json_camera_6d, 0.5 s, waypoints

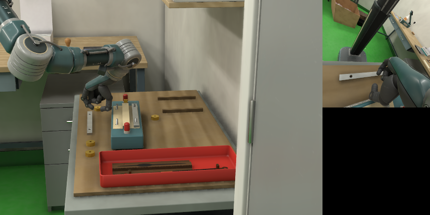R -202 12 1711, 0 94 33, -87 -16 46, 14, tips 17 26 107, 17 67 108, 7 44 74, -10 40 66, -22 39 60. Base. Camera 623, 0 -95 -32
{"arm": {"position": [-0.202, 0.012, 1.711], "rotation": [-0.491, 0.288, -0.822, -0.871, -0.164, 0.463], "gripper": 0.014, "thumb": [0.017, 0.026, 0.107], "index": [0.017, 0.067, 0.108], "middle": [0.007, 0.044, 0.074], "ring": [-0.010, 0.040, 0.066], "little": [-0.022, 0.039, 0.060]}, "base": [0.000, 0.000, 0.000]}

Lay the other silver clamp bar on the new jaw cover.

{"arm": {"position": [-0.232, 0.037, 1.732], "rotation": [0.110, 0.325, -0.939, -0.994, 0.032, -0.106], "gripper": 0.014, "thumb": [0.017, 0.026, 0.107], "index": [0.017, 0.067, 0.108], "middle": [0.007, 0.043, 0.073], "ring": [-0.010, 0.040, 0.066], "little": [-0.021, 0.039, 0.060]}, "base": [0.000, 0.000, 0.000]}
